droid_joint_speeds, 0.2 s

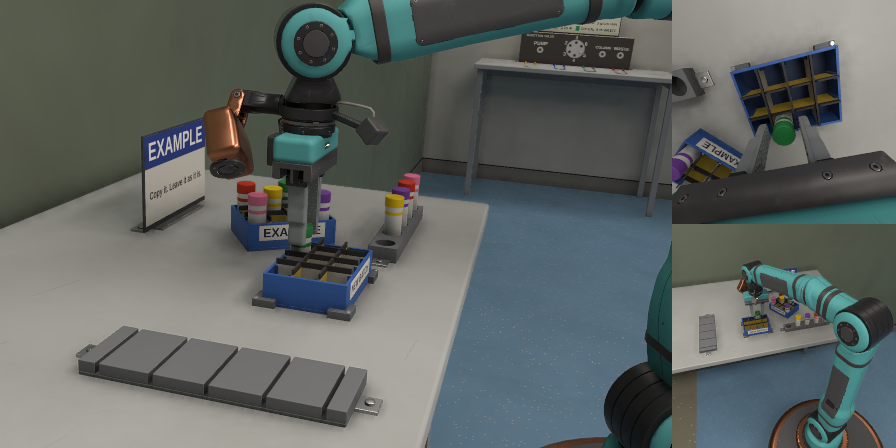R joints -12 -5 109 0 76 23, 585 110 70, 0 0 -100, 18 98 0, 39. Camera 492 958 342, 6 -95 -29, -100 -8 6

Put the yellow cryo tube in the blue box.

[0.00, 0.00, 0.00, 0.00, 0.01, 0.00, 0.65]
